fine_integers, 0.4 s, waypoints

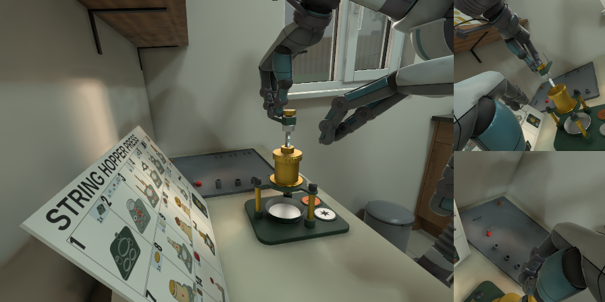R 613 -33 287, 1 0 -100, 30 -96 1, 0, tips 22 56 151, 34 64 155, 9 64 153. L 536 192 235, 26 -36 -90, -51 73 -45, 119, tips 21 14 152, 30 -130 154, 6 -130 154. Base. Camera 742 435 344, -1 -95 -30, -100 4 -7
61252,-3306,28736,31009,4687,111,0,2192,5613,15109,3426,6389,15469,898,6448,15315,53590,19171,23471,-8816,27925,-6546,11900,2136,1355,15192,2993,-12973,15355,582,-13026,15444,0,0,0

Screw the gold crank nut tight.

62526,-3641,28862,31010,4686,138,0,2488,7892,14015,2992,4996,14838,775,5319,14733,53554,19184,23478,-8814,27923,-6550,11900,2134,1349,15194,2996,-12957,15361,582,-13008,15449,9,9,2
